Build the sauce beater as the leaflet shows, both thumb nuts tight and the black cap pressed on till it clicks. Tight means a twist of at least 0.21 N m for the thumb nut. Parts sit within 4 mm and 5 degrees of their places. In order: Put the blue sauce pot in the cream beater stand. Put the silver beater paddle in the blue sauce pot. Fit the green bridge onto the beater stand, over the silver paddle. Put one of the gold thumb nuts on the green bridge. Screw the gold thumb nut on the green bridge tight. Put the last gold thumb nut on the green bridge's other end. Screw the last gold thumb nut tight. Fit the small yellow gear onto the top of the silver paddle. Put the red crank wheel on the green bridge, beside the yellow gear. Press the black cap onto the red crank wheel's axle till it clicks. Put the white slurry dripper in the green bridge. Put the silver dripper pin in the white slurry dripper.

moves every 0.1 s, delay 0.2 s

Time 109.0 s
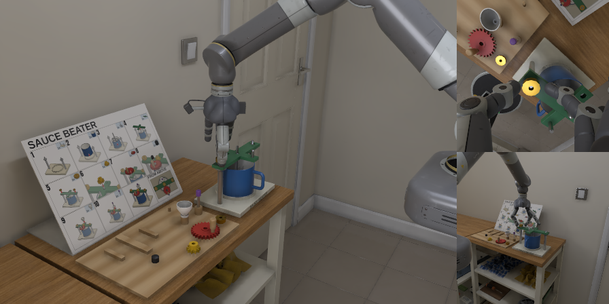C522 R498624548500600500483500599038t500468676i530620661m500529678r470622659e577507513

R500500499500453501500r500504496
R500500500500452500500r500502498
R500500499500452500500
R500500500500453500500r500503497
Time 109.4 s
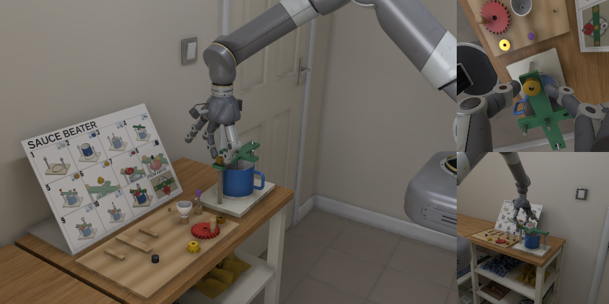C522 R498624548500600500427500568038t500468676i530625657m500529678r470623658e580507519

R500499500500453500500
R500500499500452500500
R500500499500452499500
R501500500500453499500
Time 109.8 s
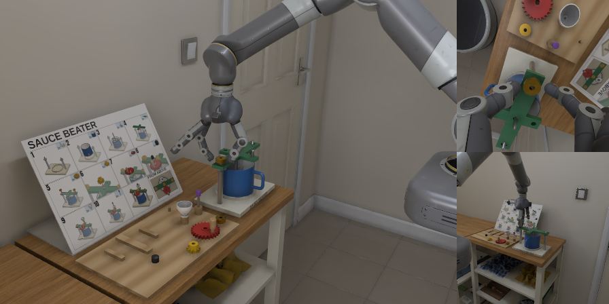C522 R498624548500600500401500510038t500468676i530625657m500529678r470622659e582508522

R500500500500453500500e507504514
R500500499500452500500
R501500500500453500500
R501500499500453500500
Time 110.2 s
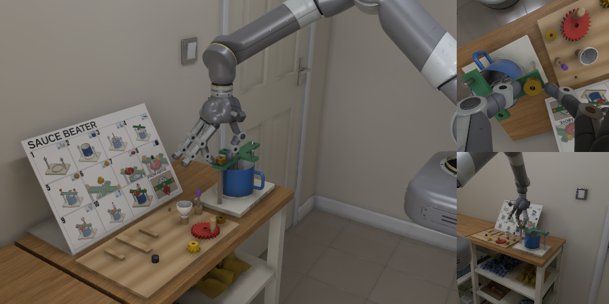C522 R498624548500600500426500433038t500468676i530625657m500529678r470622659e585510529

R501500500500452500500
R501500500500453500500t500505500m500496500r500502498
R501500500500453500500t500506500m500495500
R500500500500454500500t500506500m500495500
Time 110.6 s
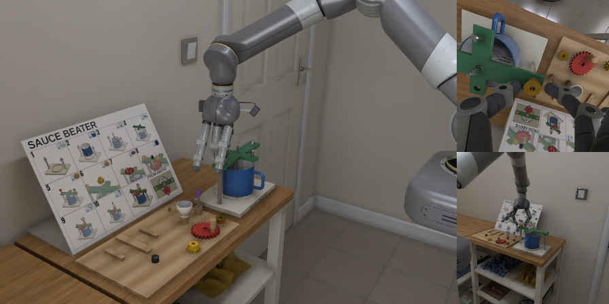C522 R499624548500600500482500402038t500468676i530625657m500529678r470622659e586512532

R500500500500460500500t500506500m500495500
R500500500500467500500t500501500m500495500
R501500500500477499500m500499500
R501500499500487499500t500506498i500498502m500494498r500502498
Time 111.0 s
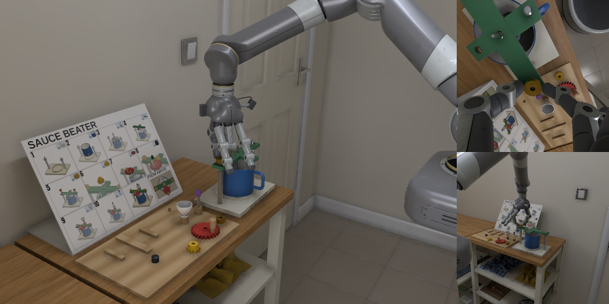C522 R499624548500600500554500416027t500474676i530625657m500524678r470621660e589514537

R499500499500500500500t500511496i500493506m500487495r500499501
R499500500500514500500t500514495i500493506m500482493r500495504
R500500499500531500500i500492506r500492506e499498497
R500500499500544501500t500513496i500492506m500482493r500491506
